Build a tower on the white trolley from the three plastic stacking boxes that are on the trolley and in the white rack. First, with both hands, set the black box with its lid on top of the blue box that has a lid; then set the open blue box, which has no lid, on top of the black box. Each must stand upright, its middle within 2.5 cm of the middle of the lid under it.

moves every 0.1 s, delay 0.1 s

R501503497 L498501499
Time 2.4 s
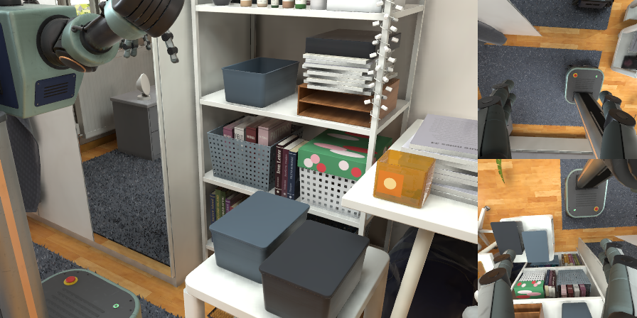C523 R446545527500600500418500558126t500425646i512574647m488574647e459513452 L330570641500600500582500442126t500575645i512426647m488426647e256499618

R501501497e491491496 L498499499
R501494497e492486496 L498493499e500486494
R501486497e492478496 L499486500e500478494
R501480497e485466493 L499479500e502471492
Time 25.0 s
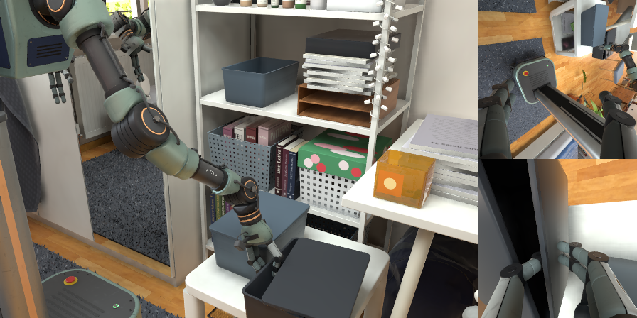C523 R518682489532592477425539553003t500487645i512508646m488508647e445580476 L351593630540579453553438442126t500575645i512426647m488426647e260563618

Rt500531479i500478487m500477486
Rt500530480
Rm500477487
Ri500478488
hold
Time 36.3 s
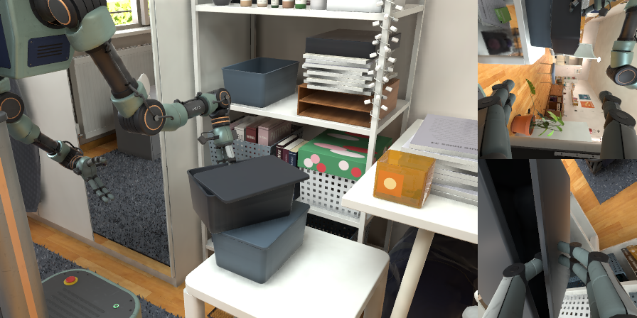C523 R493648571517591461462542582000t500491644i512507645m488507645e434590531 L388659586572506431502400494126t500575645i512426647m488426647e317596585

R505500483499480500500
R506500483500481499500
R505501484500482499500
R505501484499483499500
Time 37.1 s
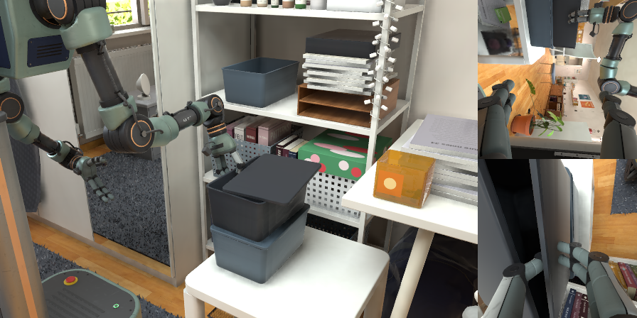C523 R497648558533591475426542554000t500491644i512507645m488507645e430594509 L388659586572506431502400494126t500575645i512426647m488426647e317596585

hold
hold
R499501500499500499500
hold
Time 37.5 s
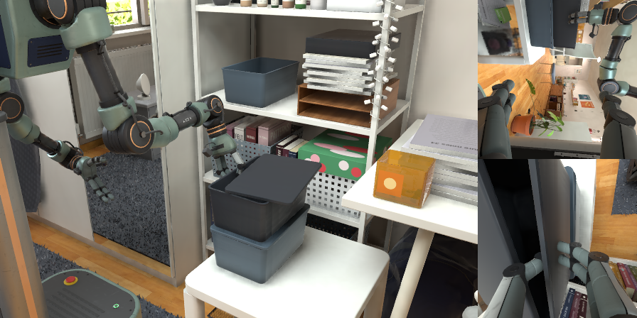C523 R497648558534591475426542552000t500491644i512507645m488507645e430594509 L389659586572506431502400494126t500575645i512426647m488426647e317596585

L500502500
R500500500
hold
hold
R500501500t500518491i500486494m500488495
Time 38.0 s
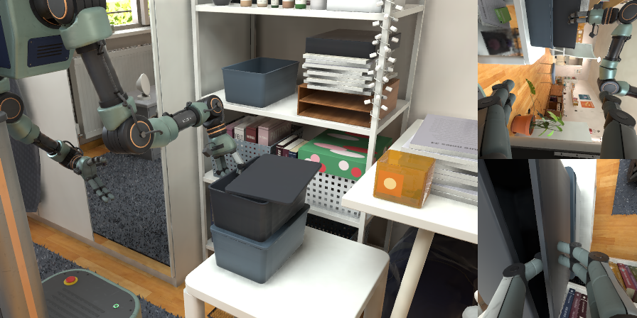C523 R497648558534591475426542552000t500491645i512507645m488507645e430594509 L389658586572506431502400494126t500575645i512426647m488426647e317596585

Rt500502500i500499500m500499500
Rt500499500i500501500m500501500
R499501499500500500500t500498500i500503500m500503500
R500502499t500497499i500503500m500503500
Rt500493499i500508500m500508500
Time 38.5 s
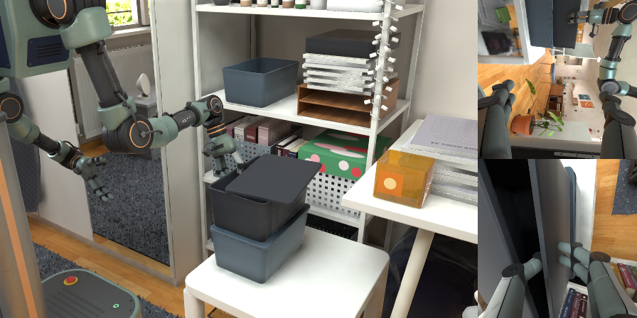C523 R497648558534591475426542552005t500488645i512510646m488510646e430594509 L389658586572506431502400494126t500575645i512426647m488426647e317596585

Rt500485500i500516501m500516501
hold
hold
hold
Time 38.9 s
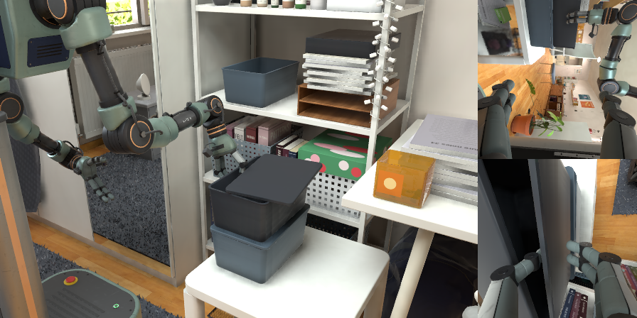C523 R497648558534591475426542552034t500474645i512524647m488525647e430594509 L389658586572506431502400494126t500575645i512426647m488426647e317596585

Ri500502500
hold
R499495500
R499484500
R499475500
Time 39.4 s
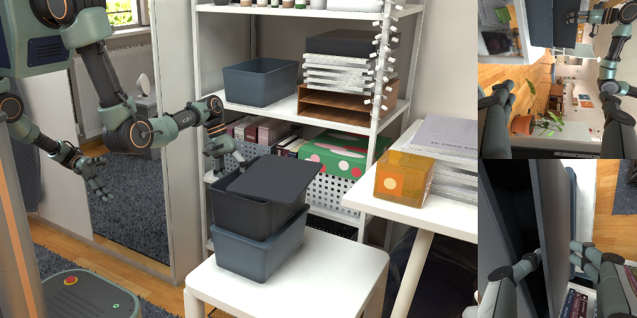C523 R497646558534591475426542552036t500473645i512526647m488526647e431594509 L389658586572506431502400494126t500575645i512426647m488426647e317596585

R500469500
R508471495502500501500
R525479486505500503500
R538486478507500504500
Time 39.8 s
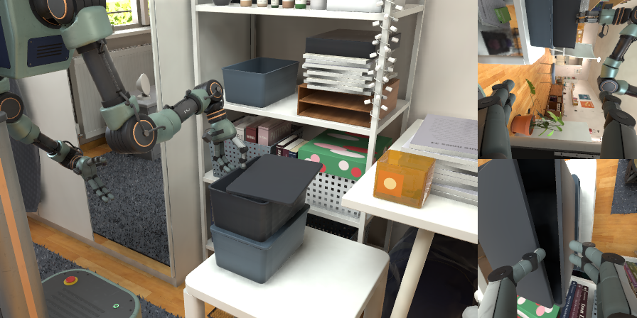C523 R498635557534591476426541553036t500473645i512526647m488526647e434593506 L388658586572506431502400494126t500575645i512426647m488426647e317596585

R544491475508501505500
R545492475509501506500
R546492475510501506500
R546492475510501505500
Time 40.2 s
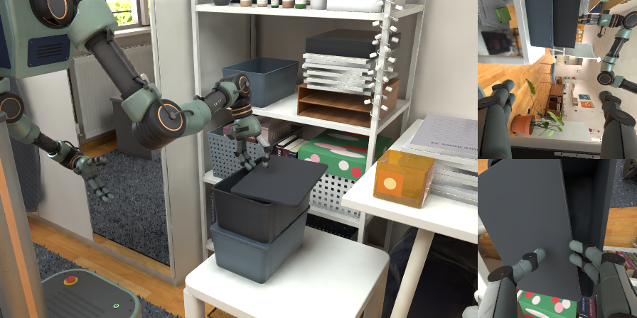C523 R519629546526596488424528558037t500473645i512527647m488526647e459575486 L389658586572506431502400494126t500575645i512426647m488426647e317596585

R544492475510501505500
R545491475510500505500
R546491475510500505500
R545492476509501505500
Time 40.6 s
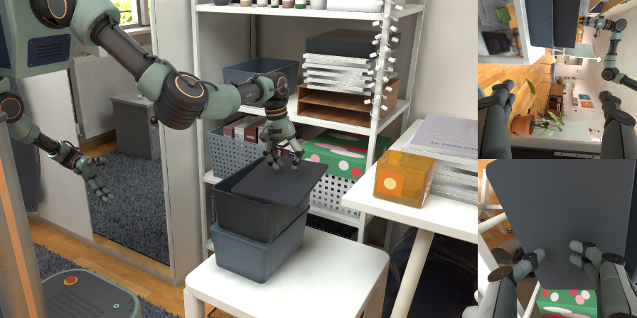C523 R538625534519598502423513562037t500473645i512527647m488526647e470561479 L389658586572506431502400494126t500575645i512426647m488426647e317596585

R546492476509501505500
R541493478508501504500
R532494482506501503500
R520497488504500502500
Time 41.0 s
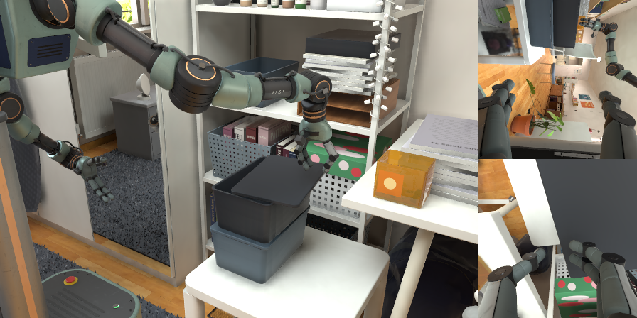C523 R556622524511598515423499564037t500473645i512527647m488526647e477556488 L389658586572506431502400494126t500575645i512426647m488426647e317596585

R508499494
hold
hold
hold
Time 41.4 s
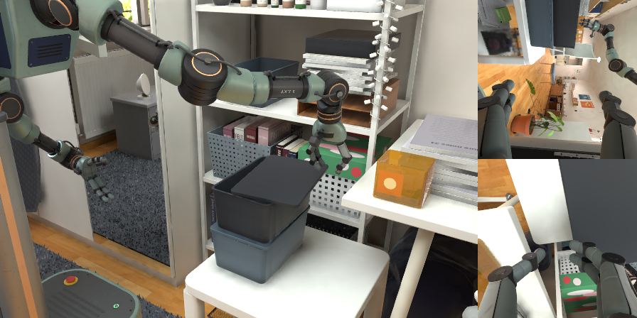C523 R560621522510598518423496564037t500473645i512527647m488526647e478555490 L389658586572506431502400494126t500575645i512426647m488426647e317596585

R497502501503503501500
R494504502507505504500
R492505501510506505500
R490505501511507506500
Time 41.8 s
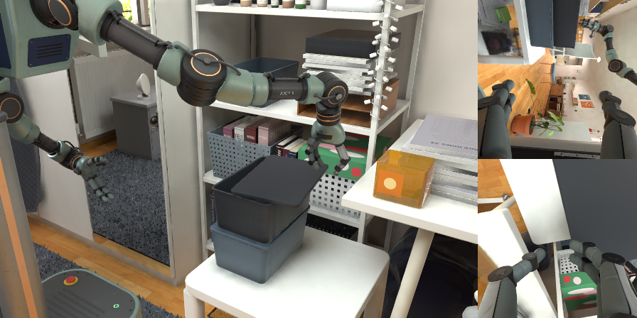C523 R559622522509597522426491566037t500473645i512527647m488526647e477555489 L389658586572506431502400494126t500575645i512426647m488426647e317596585

R489506502512507507500
R490507502512507507500
R491509502511507506500
R492511502510506505500
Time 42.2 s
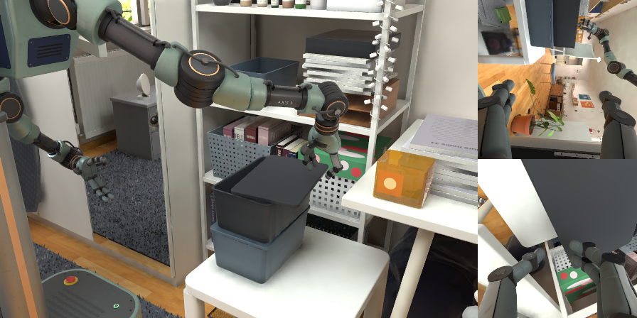C523 R554624524503592538435473571037t500473645i512527647m488526647e476555486 L389658586572506431502400494126t500575645i512426647m488426647e317596585

R494517502507504503500
R496521501
R493516501
R488509502
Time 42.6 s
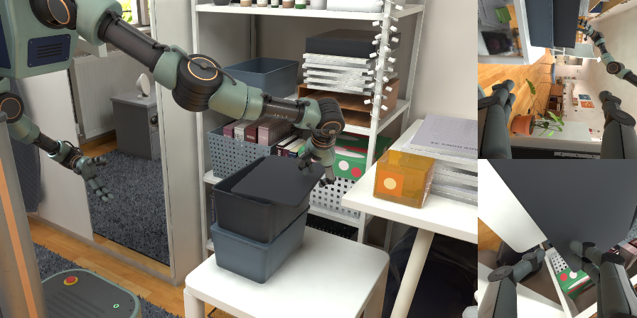C523 R551632525502588547441463571037t500473645i512527647m488526647e475558487 L389658586572506431502400494126t500575645i512426647m488426647e317596585

R484504501
R482502502
R482500502
R483500503
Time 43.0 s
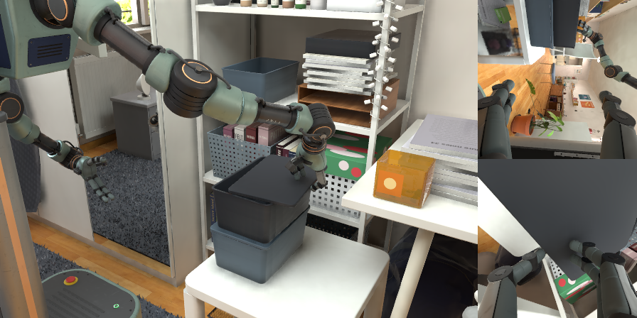C523 R544633526502588547440463571037t500473645i512527647m488526647e471558477 L389658586572506431502400494126t500575645i512426647m488426647e317596585

R483500503
R483501503
R483500502
R485499501
